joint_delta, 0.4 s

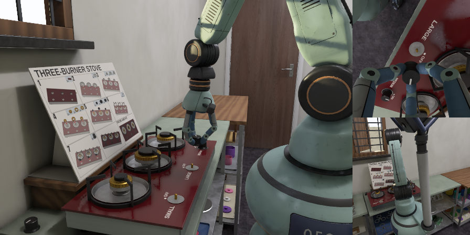R joints 111 15 137 14 28 -34, -137 -319 157, -3 -5 -100, 2 -100 5, 21, tips 0 -18 146, 16 9 146, -16 10 145. Torso joints 285. Base. Camera 648 -179 408, -94 -24 -23, -25 97 0

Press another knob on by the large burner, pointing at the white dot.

R501500499501501498485t500524486i473480479m526482481 B512500501
